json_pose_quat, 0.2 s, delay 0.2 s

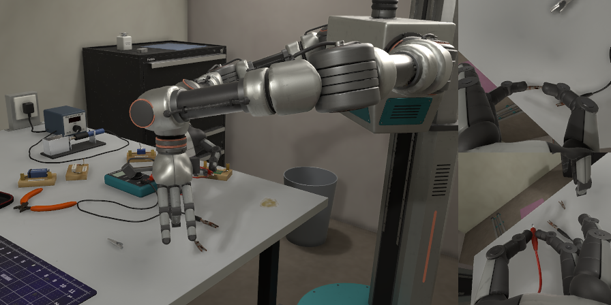R 531 153 859, -31 88 -35, 93 19 -32, 3, tips 0 -13 144, 23 78 145, 0 8 145, -23 78 145. L 619 337 816, -1 11 -99, 3 -99 -11, 22, tips 0 21 129, 23 -98 133, 0 -19 131, -23 -103 129. Base. Camera 663 1194 1249, -17 -93 -31, -99 17 2
{"right": {"position": [0.531, 0.153, 0.859], "rotation": [0.514, -0.587, -0.576, -0.244], "gripper": 0.003, "thumb": [0.000, -0.013, 0.144], "index": [0.023, 0.078, 0.145], "middle": [0.000, 0.008, 0.145], "ring": [-0.023, 0.078, 0.145]}, "left": {"position": [0.619, 0.337, 0.816], "rotation": [0.055, -0.998, -0.017, 0.004], "gripper": 0.022, "thumb": [0.000, 0.021, 0.129], "index": [0.023, -0.098, 0.133], "middle": [0.000, -0.019, 0.131], "ring": [-0.023, -0.103, 0.129]}, "base": [0.000, 0.000, 0.000]}

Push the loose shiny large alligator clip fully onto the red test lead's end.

{"right": {"gripper": 0.000, "thumb": [0.000, 0.000, 0.138], "index": [0.023, 0.077, 0.145], "middle": [0.000, -0.010, 0.136]}, "left": {"position": [0.657, 0.333, 0.819], "rotation": [0.036, -0.932, -0.361, 0.018], "gripper": 0.023, "index": [0.023, -0.102, 0.129], "ring": [-0.023, -0.102, 0.129]}}
